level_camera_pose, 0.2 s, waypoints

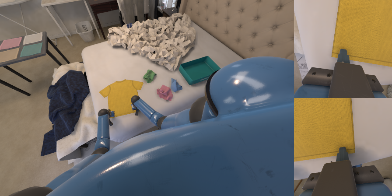R -92 929 364, 0 100 0, 97 0 24, 0. L -345 931 307, -6 97 25, 97 0 24, 0. Base. Camera 942, 0 88 48, 100 0 0
R477732341500600500597500524000 L414733327494597525597500524000 B500500500

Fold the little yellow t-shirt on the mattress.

R477731341500600500597500524019 L414732326494597525597500524019
